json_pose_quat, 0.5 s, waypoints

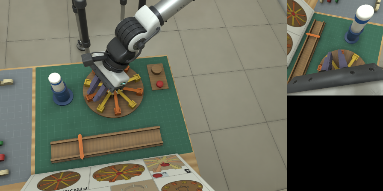R 680 -231 72, 18 -52 -83, -94 -34 1, 19. Camera 980 -266 694, -36 25 -90, 35 93 12
{"arm": {"position": [0.680, -0.231, 0.072], "rotation": [0.171, 0.784, -0.549, 0.232], "gripper": 0.019}}

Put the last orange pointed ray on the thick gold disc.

{"arm": {"position": [0.771, -0.290, 0.079], "rotation": [0.051, 0.951, -0.188, 0.240]}}
